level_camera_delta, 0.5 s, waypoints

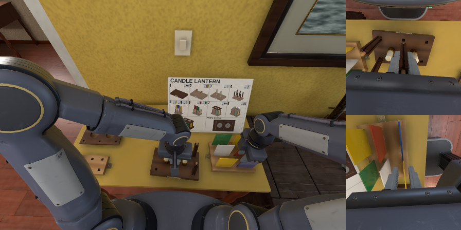R 280 573 247, 0 100 0, -5 0 -100, 22. L 7 572 227, 0 100 0, -99 0 11, 16. Base. Camera 1527, 0 78 62, 100 0 0

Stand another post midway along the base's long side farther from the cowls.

R500500500 L500538499500500500491 B500500500
